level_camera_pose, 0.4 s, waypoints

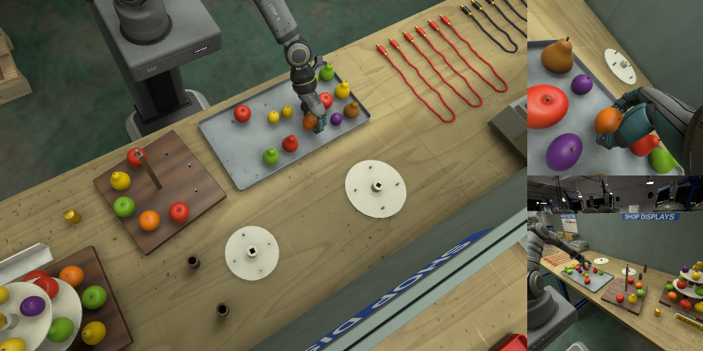R 194 866 535, 0 100 0, 54 0 -84, 45, tips 13 10 105, 18 67 105, 3 67 105. Base. Camera 909, 6 92 38, 100 -6 0
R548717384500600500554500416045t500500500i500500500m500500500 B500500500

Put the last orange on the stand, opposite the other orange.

R529704378500600500561500421028t500513498i500491499m500494499
